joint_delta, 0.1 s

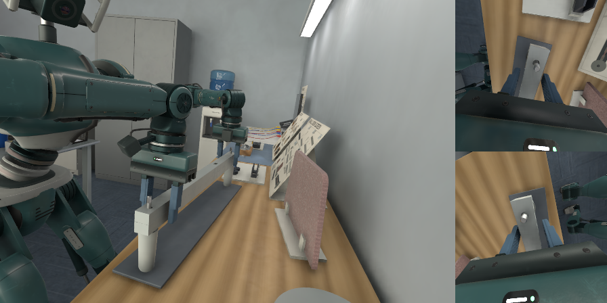R joints 93 43 -93 109 -89 93 161, 429 -176 103, -1 -8 -100, -100 9 1, 46. L joints 89 49 -86 99 -93 95 133, 479 251 110, 1 6 -100, 99 -10 0, 45. Torso joints 351. Base. Camera 615 -601 337, -16 96 -22, 98 19 11

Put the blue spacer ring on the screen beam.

R501498501497501501500504 L500500500500500500501505 B500500500
